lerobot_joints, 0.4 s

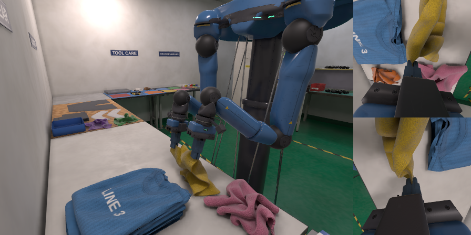R joints -18 -15 134 -2 -107 -74, 355 -135 907, 22 3 -98, 98 2 22, 5. L joints -33 -2 129 -7 -113 -77, 388 43 944, 26 -4 -96, -92 29 -26, 4. Torso joints 696. Base. Camera 807 483 1278, -58 -76 -29, -80 60 -1
{"right_j1.pos": -18.1, "right_j2.pos": -14.7, "right_j3.pos": 134.2, "right_j4.pos": -2.2, "right_j5.pos": -107.1, "right_j6.pos": -74.1, "right_grip.pos": 5, "left_j1.pos": -33.5, "left_j2.pos": -2.2, "left_j3.pos": 129.5, "left_j4.pos": -7.3, "left_j5.pos": -113.1, "left_j6.pos": -77.4, "left_grip.pos": 4, "t1.pos": 696.4, "forward.pos": 0.0, "left.pos": 0.0, "turn_left.pos": 0.0}

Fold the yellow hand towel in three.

{"right_j1.pos": -14.8, "right_j2.pos": -12.9, "right_j3.pos": 139.2, "right_j4.pos": -2.6, "right_j5.pos": -108.0, "right_j6.pos": -75.0, "right_grip.pos": 4, "left_j1.pos": -33.1, "left_j2.pos": -3.0, "left_j3.pos": 131.3, "left_j4.pos": -9.0, "left_j5.pos": -113.4, "left_j6.pos": -71.5, "left_grip.pos": 4, "t1.pos": 696.4, "forward.pos": 0.0, "left.pos": 0.0, "turn_left.pos": 0.0}
